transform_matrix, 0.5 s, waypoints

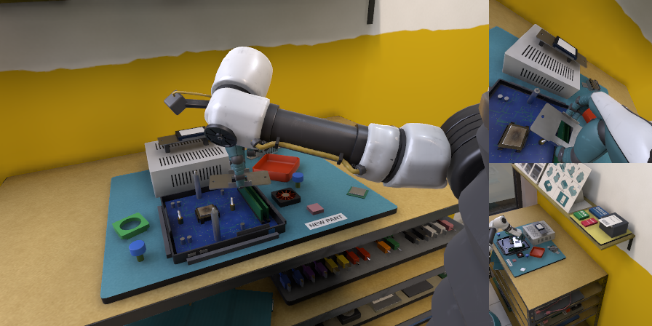R 407 -386 87, 0 0 -100, 34 -94 0, 52, tips 15 12 124, 24 79 125, 7 79 126, -10 42 56, -22 42 51. Base. Camera 233 118 356, 28 -86 -42, -96 -27 -7
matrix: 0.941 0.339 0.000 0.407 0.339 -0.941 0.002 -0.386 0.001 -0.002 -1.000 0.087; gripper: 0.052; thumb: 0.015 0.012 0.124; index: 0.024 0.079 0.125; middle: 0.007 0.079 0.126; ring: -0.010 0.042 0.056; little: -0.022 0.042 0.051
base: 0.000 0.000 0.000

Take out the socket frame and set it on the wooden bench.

matrix: 0.965 -0.261 0.000 0.295 -0.261 -0.965 0.003 -0.511 -0.001 -0.003 -1.000 0.080; gripper: 0.037; thumb: 0.016 0.031 0.122; index: 0.023 0.071 0.124; middle: 0.006 0.069 0.123; ring: -0.011 0.041 0.057; little: -0.021 0.041 0.052
